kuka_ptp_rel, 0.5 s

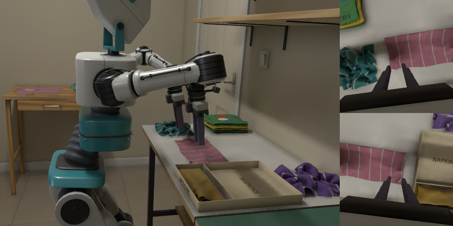R joints 108 28 -105 115 -85 78 -94, 405 -80 95, 12 -1 -99, -1 -100 1, 38. L joints 106 49 -106 128 85 -78 78, 395 177 79, 19 -1 -98, -1 -100 0, 40. Torso joints 303. Base. Camera -30 -1318 513, 23 94 -23, 97 -23 5

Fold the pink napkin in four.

R: PTP_REL {A1 0.50, A2 0.05, A3 0.54, A4 -0.13, A5 0.10, A6 0.30, A7 -0.33}
R: GRIP(41.0)
L: PTP_REL {A1 0.46, A2 0.17, A3 0.42, A4 0.75, A5 -0.31, A6 -0.37, A7 0.63}
